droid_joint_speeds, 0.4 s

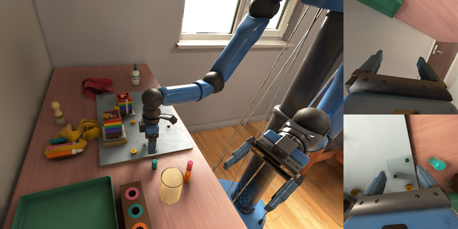R joints -17 28 70 0 -98 23, 583 -66 46, 0 -1 -100, 11 99 -1, 83. L joints 17 -14 144 0 -57 8, 489 343 307, 91 28 -31, -33 93 -13, 94. Torso joints 843. Base. Camera 741 495 626, -32 -74 -59, -94 33 9

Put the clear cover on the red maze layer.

[0.01, 0.00, -0.10, 0.02, 0.09, -0.03, 0.12, 0.00, 0.00, 0.00, 0.00, 0.00, 0.00, 0.00, 0.000, 0.000, 0.000, 0.000]
